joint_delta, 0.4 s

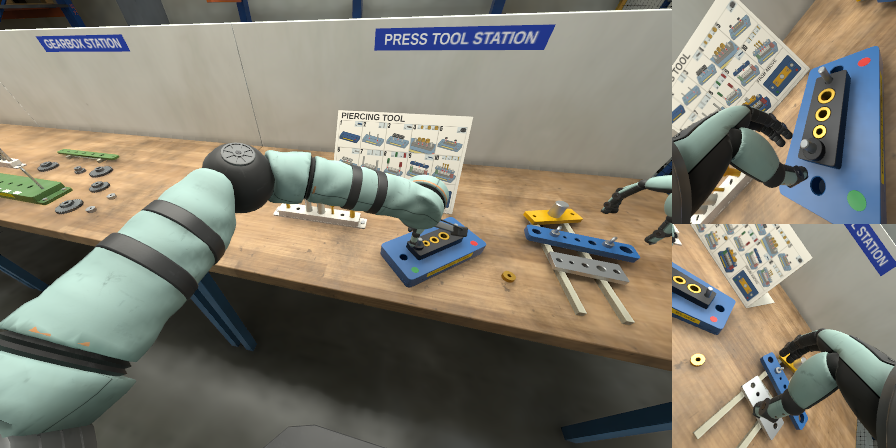R joints 67 87 -46 89 114 -74 26, 562 -403 221, 0 1 -100, 97 26 0, 64, tips 13 1 104, 20 78 105, 6 78 105. L joints 104 23 -94 78 84 -74 107, 581 -56 92, 1 -1 -100, -100 4 -1, 38, tips 13 -14 105, 20 -65 106, 6 -64 105. Torso joints 246. Base. Camera 143 18 517, 70 20 -68, 24 -97 -3

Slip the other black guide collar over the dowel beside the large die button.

R499499500499500501498501t500500500i500500500m500500500 L496645484619488511502501t500500500i500500500m500500500 B500500500
